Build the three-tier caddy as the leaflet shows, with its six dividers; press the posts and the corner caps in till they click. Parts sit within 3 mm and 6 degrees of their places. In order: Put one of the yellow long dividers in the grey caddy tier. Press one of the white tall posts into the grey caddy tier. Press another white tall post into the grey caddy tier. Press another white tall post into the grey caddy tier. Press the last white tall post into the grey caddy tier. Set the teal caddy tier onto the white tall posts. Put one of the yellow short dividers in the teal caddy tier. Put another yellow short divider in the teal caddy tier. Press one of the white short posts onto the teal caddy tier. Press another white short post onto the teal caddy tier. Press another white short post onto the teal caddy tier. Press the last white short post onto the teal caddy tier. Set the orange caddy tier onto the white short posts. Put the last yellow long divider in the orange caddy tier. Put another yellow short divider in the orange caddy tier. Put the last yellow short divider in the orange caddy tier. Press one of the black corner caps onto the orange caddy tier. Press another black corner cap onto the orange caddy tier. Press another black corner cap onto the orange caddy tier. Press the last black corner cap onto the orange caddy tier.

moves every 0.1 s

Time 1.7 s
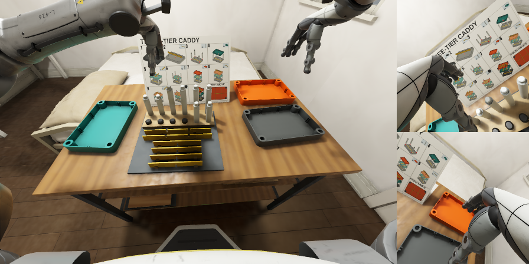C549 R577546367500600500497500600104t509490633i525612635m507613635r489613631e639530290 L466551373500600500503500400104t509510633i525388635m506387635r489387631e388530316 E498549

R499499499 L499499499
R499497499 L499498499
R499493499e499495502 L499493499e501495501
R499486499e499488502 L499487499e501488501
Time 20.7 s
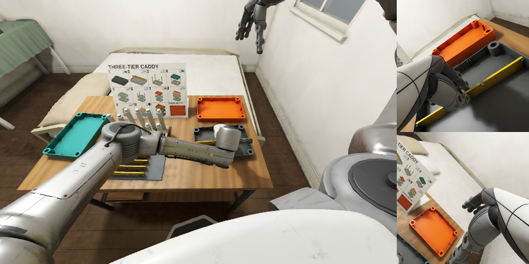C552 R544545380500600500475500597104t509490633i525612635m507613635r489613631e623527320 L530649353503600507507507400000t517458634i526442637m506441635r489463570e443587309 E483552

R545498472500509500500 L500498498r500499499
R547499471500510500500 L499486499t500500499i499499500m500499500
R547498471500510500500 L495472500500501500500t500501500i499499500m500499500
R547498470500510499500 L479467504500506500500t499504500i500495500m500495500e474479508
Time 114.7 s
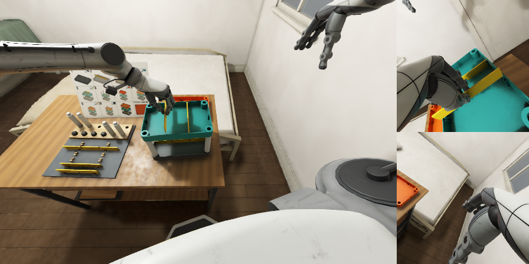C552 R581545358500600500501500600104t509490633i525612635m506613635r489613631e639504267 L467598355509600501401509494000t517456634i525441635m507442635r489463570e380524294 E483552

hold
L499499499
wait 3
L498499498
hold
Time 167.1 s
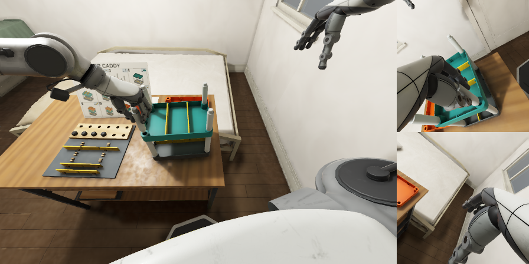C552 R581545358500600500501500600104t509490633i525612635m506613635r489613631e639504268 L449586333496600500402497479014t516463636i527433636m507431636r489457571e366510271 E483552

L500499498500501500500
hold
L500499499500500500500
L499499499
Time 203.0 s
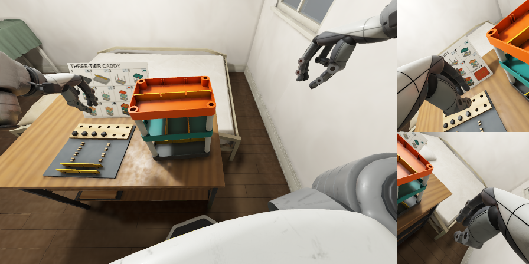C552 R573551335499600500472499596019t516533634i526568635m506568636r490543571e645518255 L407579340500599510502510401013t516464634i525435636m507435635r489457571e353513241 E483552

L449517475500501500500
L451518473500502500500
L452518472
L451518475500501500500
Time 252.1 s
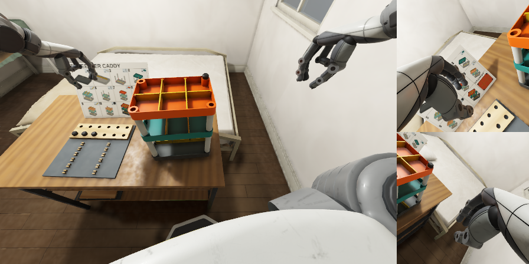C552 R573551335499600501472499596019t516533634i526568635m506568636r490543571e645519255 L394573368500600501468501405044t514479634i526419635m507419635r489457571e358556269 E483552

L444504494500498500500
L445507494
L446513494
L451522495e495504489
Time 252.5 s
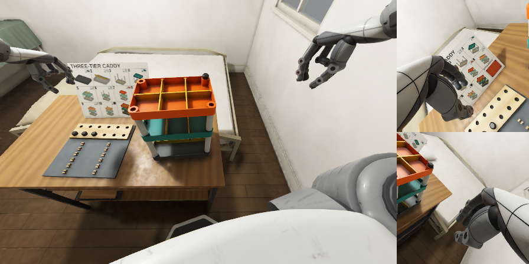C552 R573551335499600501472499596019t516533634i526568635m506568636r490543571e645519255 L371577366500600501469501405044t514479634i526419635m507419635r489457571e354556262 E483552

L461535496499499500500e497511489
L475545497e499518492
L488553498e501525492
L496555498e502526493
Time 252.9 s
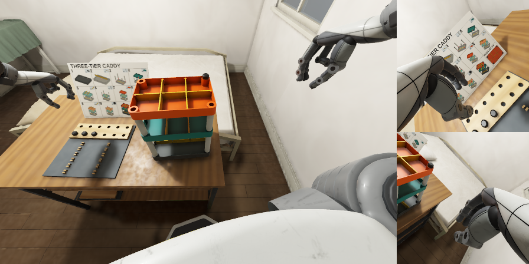C552 R573551335499600501472499596019t516533634i526568635m506568636r490543571e645519255 L362596366501600499470500405044t514479634i526419635m507419635r489457571e353563257 E483552

L499556498
L501556499
L501557499
L500556499
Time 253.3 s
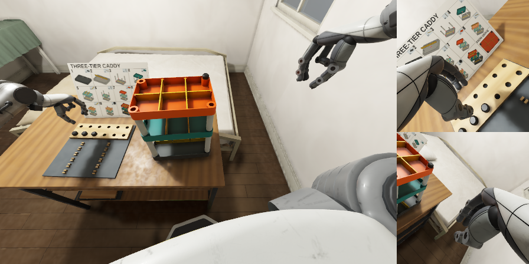C552 R573551335499600501472499596019t516533634i526568635m506568636r490543571e645519255 L362620366501600499470500405044t514479634i526419635m507419635r489457571e355574255 E483552

L500554499
L500547499
L501536499
L500522498
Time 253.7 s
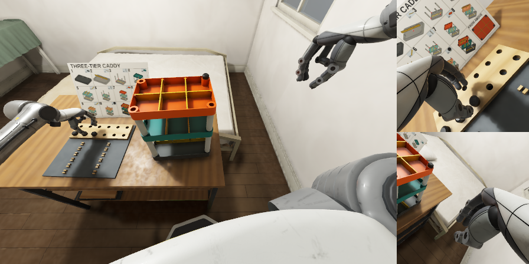C552 R573551335499600501472499596019t516533634i526568635m506568636r490543571e645519255 L362638366501600500470500405044t514479634i526419635m507419635r489457571e358583255 E483552

hold
L500501499
hold
hold
L500505498500500501500t501496500i500504500m500503500
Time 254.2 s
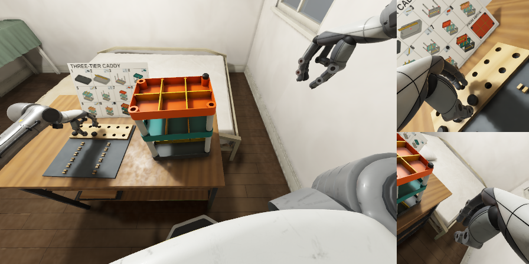C552 R573551335499600501472499596019t516533634i526568635m506568636r490543571e645519255 L362639366500600500470500405044t514479634i526419635m507419635r489457571e359585255 E483552

L501511497t501492500i500507500m500507500
L501516497t502490500i500510500m500510500
L500515499t502489500i500511500m500511500
L500511499t502489500i500511500m500511500
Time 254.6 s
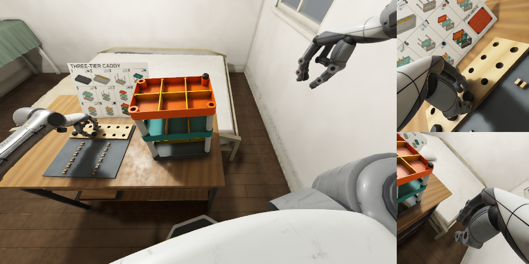C552 R573551335499600501472499596019t516533634i526568635m506568636r490543571e645519255 L362645365500600500470499405023t515469635i526430636m507429635r489457571e360587255 E483552

L500505499t501496500i500506500m500505500
Lt501493498i499504499m500502499
L500503499t502477491i497511495m499509495r500500498
Lt504465484i497517493m499515492r500500497
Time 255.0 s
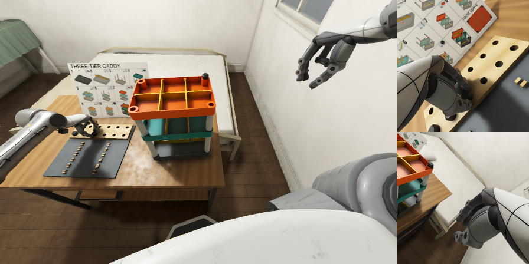C552 R573551335499600501472499596019t516533634i526568635m506568636r490543571e645518255 L362646365499600500470500405018t516467634i526433636m507433635r489457571e360588256 E483552

Lt505461481i497519492m499517491r500500497
Lt505461482i496520492m499517492r500500497
Lt505462482r500500497
Lt505462482m499518492r500500497
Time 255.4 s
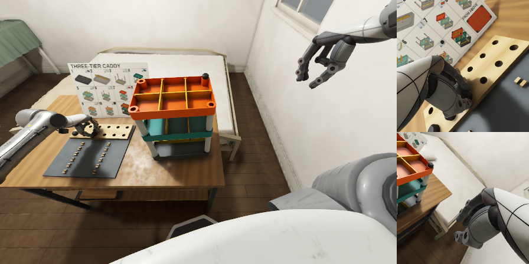C552 R573551335499600501472499596019t516533634i526568635m506568636r490543571e645518255 L362646366499600500470500405016t516466634i525433635m507433634r489456566e360588256 E483552

Lt505461482i497520492r500499497
L500499499t505462482r500499497
L500490499t504461482r500499497
L500477499t504462482
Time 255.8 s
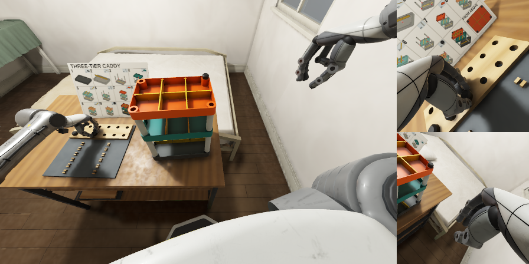C552 R573551335499600500472499596019t516533634i526568635m506568636r490543571e645518255 L362645365499600500470499405016t516466634i526433635m508433635r489455562e360587255 E483552

L501459499t504462482r500499498e491480499
L501448499t504462482e490475500
L500442499t504462482r500498499e490472501
L500442499t504462482
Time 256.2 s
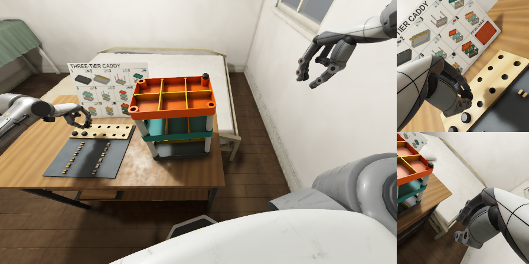C552 R573551335499600501472499596019t516533634i526568635m506568636r490543571e645519255 L362626365499600500470500405016t516466634i526433635m508433635r489454560e356578254 E483552

L500441499t504462482
L500441499t504462482
L500440499t504462482
L500441499t504462482
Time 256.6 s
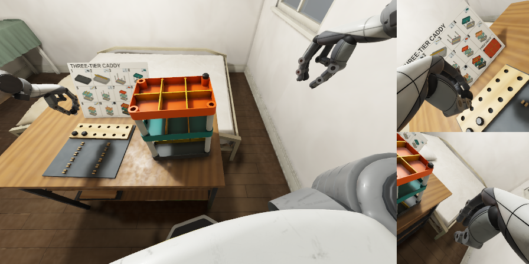C552 R573550335499600500472499596019t516533634i526568635m506568636r490543571e645518255 L362602365499600500470500405016t516466634i526433635m508433635r489453560e353567255 E483552

L501441499t504462482m498519491
L501441499t504462482
L506442498t504462482
L513445497500502500500t504462482
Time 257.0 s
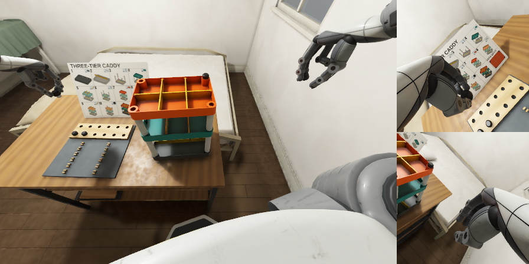C552 R573550335499600501472499596019t516533634i526568635m506568636r490543571e645518255 L363578365499600500470500405016t516466634i526433635m507433635r489453560e353556259 E483552

L527455494500505500500t504462482
L540466492500507500500t504462482e502484506
L550482490499509500500t504462482
L555492489499510500500t504462482
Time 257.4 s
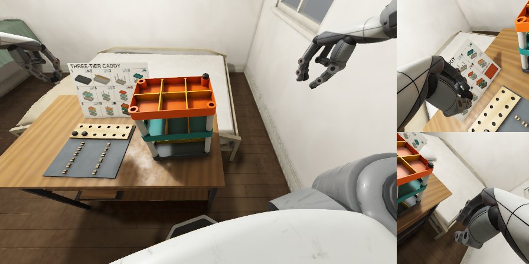C552 R573551335499600500472499596019t516533634i526568635m506568636r490543571e645518255 L378564362499600500461499408016t516466634i526433635m507433635r489453560e353549261 E483552

L557499489499510499500t504462482
L558500489500510499500t504462482
L558501489500511499500t504462482
L557501489500511500500t504462482
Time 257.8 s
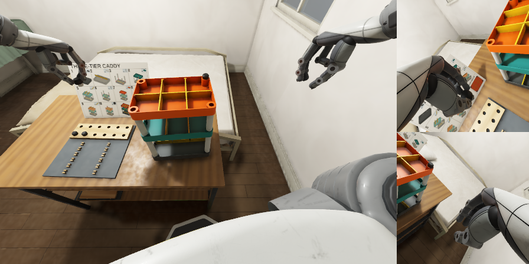C552 R573551335499600500472499596019t516533634i526568635m506568636r490543571e645518255 L401564358499600500449499414016t516466634i526433635m507433635r489453560e355551265 E483552

L558501489499510500500t504462482
L557501489499510499500t504462482
L557500489499510499500t504462482
L557500489500510499500t504462482
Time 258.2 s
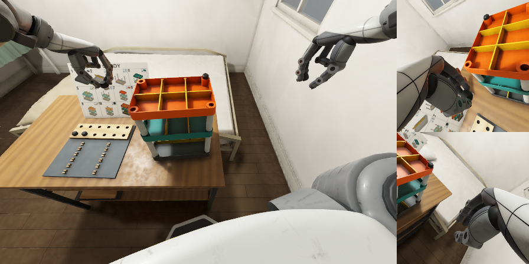C552 R573551335499600500472499596019t516533634i526568635m506568636r490543571e645518255 L425564354498600499437498422016t516466634i526433635m507433635r489453560e360552274 E483552

L557500489500510500500t504462482
L557500488500511500500t504462482
L556500488500511499500t504462482
L556500489499510499500t504462482
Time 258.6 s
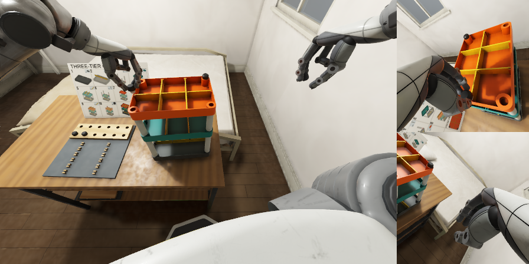C552 R573551335499600500472499596019t516533634i526568635m506568636r490543571e645518255 L448565350498600499426498433016t516466634i526433635m507433635r489453560e368552285 E483552

L556500489500510499500t504462482
L556500489500510500500t504462482
L555500488500510500500t504462482
L556500488500510500500t504462482
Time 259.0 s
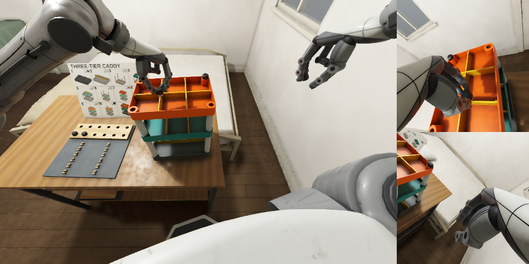C552 R573551335499600500472499596019t516533634i526568635m506568636r490543571e645518255 L472565346497600499417497444016t516466634i526433635m507433635r489453560e381551298 E483552

L556500488500510499500t504462482
L556499489500510499500t504462482
L555500489500510499500t504462482
L554500488500510500500t504462482
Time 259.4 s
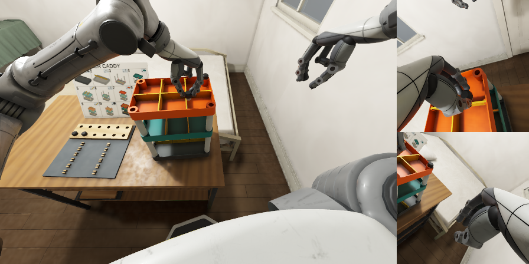C552 R573551335499600500472499596019t516533634i526568635m506568636r490543571e645518255 L495565341497600499410496457016t516466634i526433635m507433635r489453560e397550308 E483552

L547501490500508500500t504462482
L537502492500506499500t504462482
L520502495501504499500t504462482m498519490
L506500497501502499500t504462482
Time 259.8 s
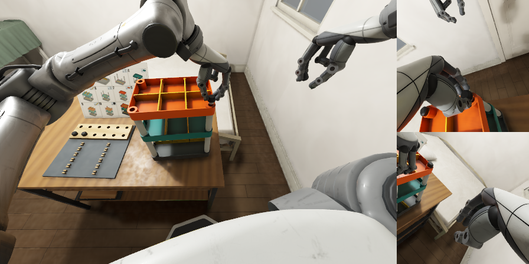C552 R573551335499600500472499596019t516533634i526568635m506568636r490543571e644518255 L511566338496600499406496465016t516466634i526433635m506433635r489453560e409549314 E483552

Lt504462482
L498499498t504462482m501518491
Lt503462482
Lt503462482
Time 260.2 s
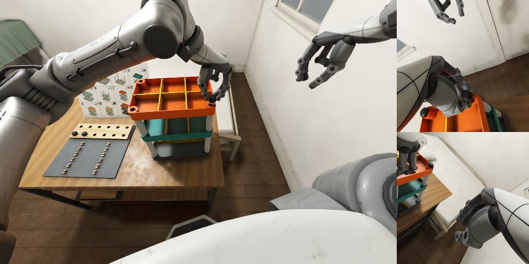C552 R573551335499600500472499596019t516533634i526568635m506568636r490543571e645518255 L511566338497600499406497466016t516466634i526433635m506434635r489453560e409549314 E483552

Lt503462482m499518491
L499499498t503462482
Lt503462482
Lt503462482
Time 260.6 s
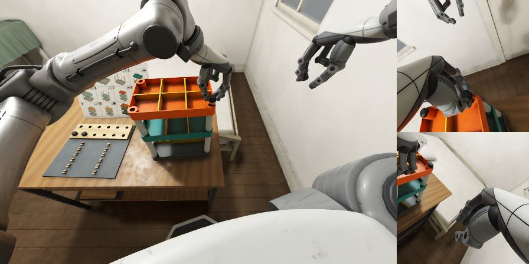C552 R573551335499600500472499596019t516533634i526568635m506568636r490543571e645518255 L511566338497600499406497466016t516466634i526433635m505434635r489453560e409549314 E483552

Lt503462482
Lt503462482
Lt503462482
L498498499499500500500t503462482
L497500499t502463482
L498502499t502463482
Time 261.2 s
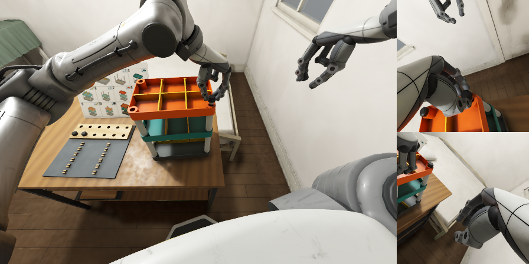C552 R573551335499600500472499596019t516533634i526568635m506568636r490543571e645518255 L510567338497600498406496466016t516466634i526433635m505434635r489453560e409549314 E483552

L499506499t502463483
L499509498t502463483
L499509498t502463483
Lt502463483
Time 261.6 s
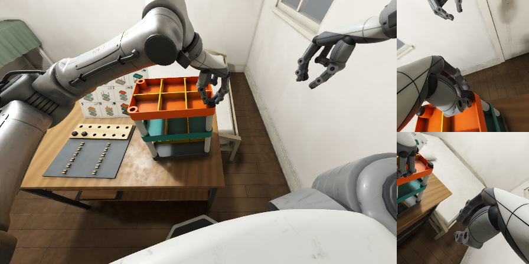C552 R573551335499600500472499596019t516533634i526568635m506568636r490543571e645518255 L510570338497600498406496466016t516466634i526433635m505434635r489453560e409551313 E483552

Lt502463483
Lt502463483
Lt501463483
L499502499t501463483
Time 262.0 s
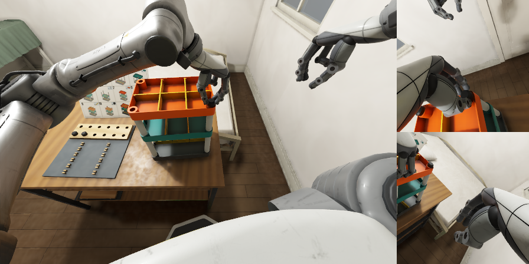C552 R573551335499600500472499596019t516533634i526568635m506568636r490543571e645518255 L510570338497600498406496466016t516466634i526433635m505434635r489453560e409552313 E483552

L499507499t501463483
L499510498t501463483
L499512498t501463483
L499513499t501463483
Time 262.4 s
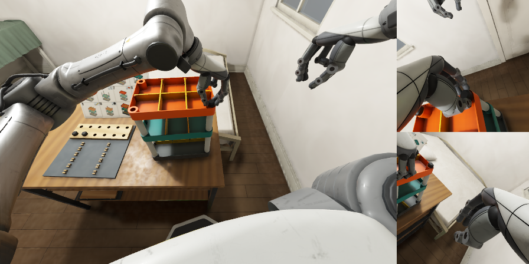C552 R573551335499600501472499596019t516533634i526568635m506568636r490543571e645519255 L511572339497600499406497466016t516466634i526434635m505434634r489453560e408553314 E483552

Lt505461482
L499509499t505461482m500517493
L499502499t505461482
L499500499t505461482
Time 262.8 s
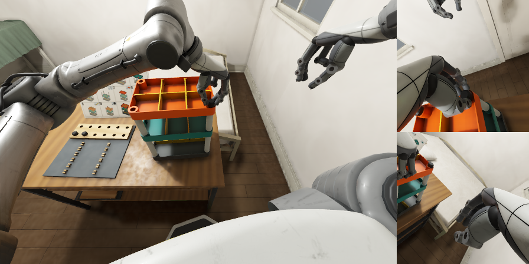C552 R573551335499600500472499596019t516533634i526568635m506568636r490543571e645518255 L511571339497600499406497466016t516466634i526434635m505435634r489453560e409553314 E483552

L499500498t505461482
Lt505461482
Lt505461482m501517492
Lt505461482
Lt502479493i498510497m501509496
Lt500501500i500501500m499500500
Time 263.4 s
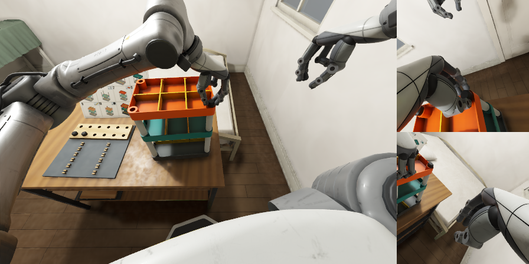C552 R573551335499600500472499596019t516533634i526568635m506568636r490543571e645518255 L510571338497600499406496466017t516467634i526433635m505434635r489453560e408552313 E483552

Li500499500m499500500
Lm499500500
Lt500500499i500499500m500499500
hold
L499500499t499504500i500495500m500495500
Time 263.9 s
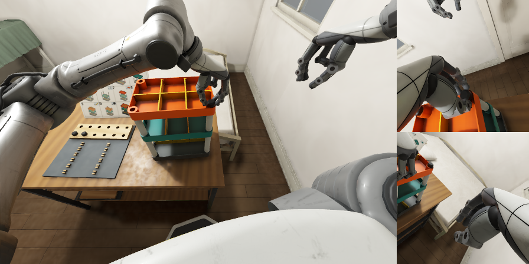C552 R573551335499600500472499596019t516533634i526568635m506568636r490543571e645518255 L510571338497600498406496466021t515469633i526431635m504432635r489453560e408553313 E483552

Lt499508500i499490499m501490500r500502505
Lt498510500i499488499m502487500
Lt499507500i500492500m501488500r500501506
Li500497501m502493501r500501506
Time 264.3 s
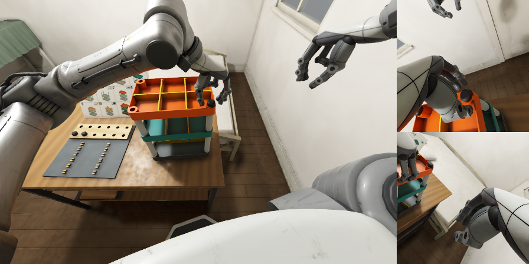C552 R573551335499600500472499596019t516533634i526568635m506568636r490543571e645518255 L510571338497600498406496466044t514479634i526419635m506418635r489455566e408553313 E483552

Lm501500501
Lm501502500r500501503
Lr500501502
L499491498m500501500
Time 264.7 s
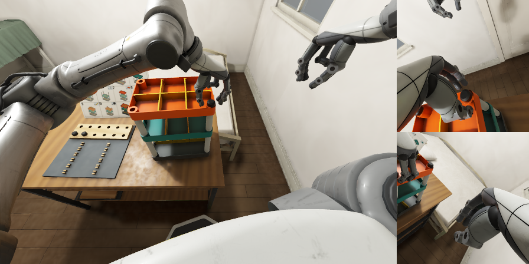C552 R573551335499600500472499596019t516533634i526568635m506568636r490543571e645518255 L510571338497600498406496466044t514479634i525419636m507419635r489457571e408553313 E483552

L499476498
L487471501500496500500
L466481504500491500500
L448493507500487500500
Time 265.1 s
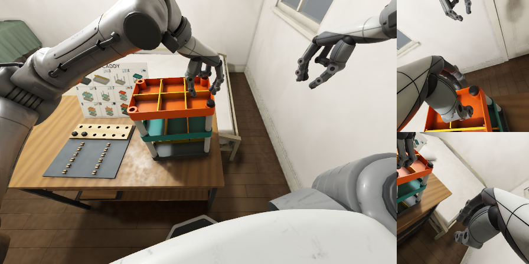C552 R573551335499600500472499596019t516533634i526568635m506568636r490543571e644518255 L501563340497600498409496458044t514479634i525419636m507419636r489457571e404547312 E483552

L441501508500485500500
L441503508500485500500
L442504508500485500500
L443504508500485500500
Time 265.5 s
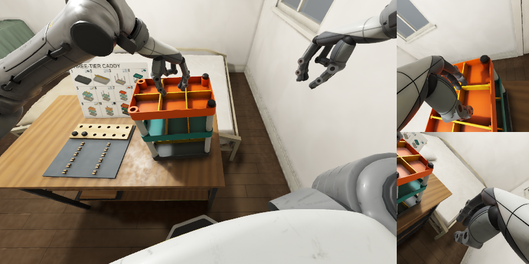C552 R573551335499600500472499596019t516533634i526568635m506568636r490543571e645518255 L478564344498600498420497440044t514479634i525419636m507419636r489457571e386550302 E483552

L442505508500485500500
L442505508500485501500
L442505508500485501500
L442504508501485501500
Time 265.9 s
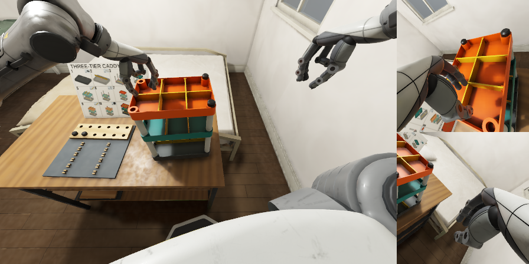C552 R573551335499600501472499596019t516533634i526568635m506568636r490543571e645519255 L454567348499600498435497424044t514479634i525419636m507419636r489457571e372552289 E483552

L442504508501485500500
L442504508500485500500
L442505508500485500500
L442504508501485501500
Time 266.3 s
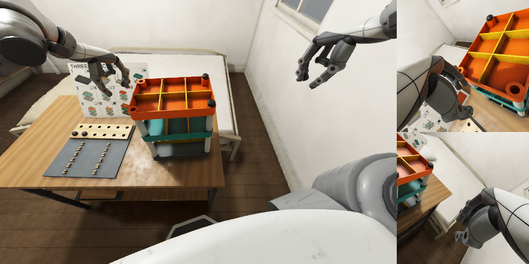C552 R573551335499600501472499596019t516533634i526568635m506568636r490543571e645519255 L430569352500600498453498412044t514479634i525419636m507419636r489457571e361553276 E483552

L442505508501485501500
L443504508500485501500
L443504508500484500500
L443504508501484500500
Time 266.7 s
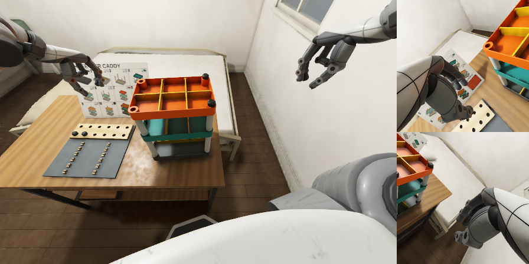C552 R573551335499600501472499596019t516533634i526568635m506568636r490543571e645519255 L407570356500600498474498404044t514479634i525419636m507419636r489457571e355553265 E483552

L442505508501485501500
L442504508501485501500
L443504508501485501500
L443504508501485501500
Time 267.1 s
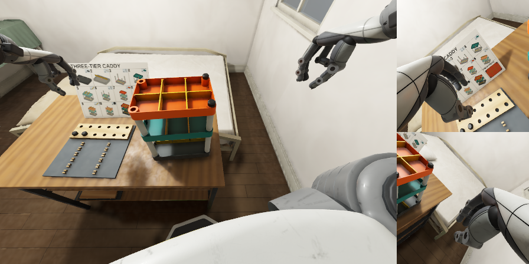C552 R573551335499600501472499596019t516533634i526568635m506568636r490543571e645519255 L383573360500600499495499400044t514479634i525419636m507419636r489457571e352553258 E483552

L443505508501485501500
L444506508501485500500
L444509508501485501500
L449518508501486501500
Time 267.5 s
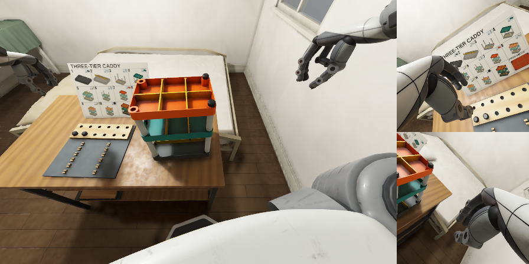C552 R573551335499600501472499596019t516533634i526568635m506568636r490543571e645519255 L359576363501600499516499401044t514479634i525419636m507419636r489457571e351554255 E483552

L458532507501488501500
L471545504501492501500
L485553502500496501500
L495557500e502524495
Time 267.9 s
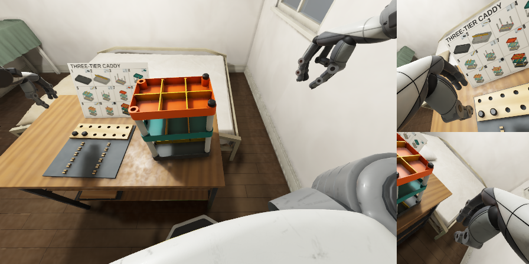C552 R573551335499600501472499596019t516533634i526568635m506568636r490543571e645519255 L349595365501600499526499403044t514479634i525419636m507419636r489457571e352561254 E483552

L500558500
L501558499
L502559499
L501558499
